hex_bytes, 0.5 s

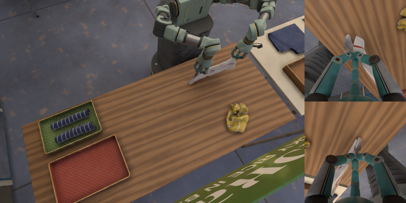R 314 972 606, 0 100 0, -39 0 92, 2, tips 0 -9 144, 7 7 144, -7 4 144. L 570 973 715, 0 100 0, 39 0 -92, 0, tips 0 6 147, 3 -4 146, -11 -7 146. Base. Camera 1203, 0 93 37, 100 -1 0

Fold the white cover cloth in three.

8927D16288007FC7DEFFF8008008008008008008008008007668026247FF8017D5EAF800800800800800800800800800800800800
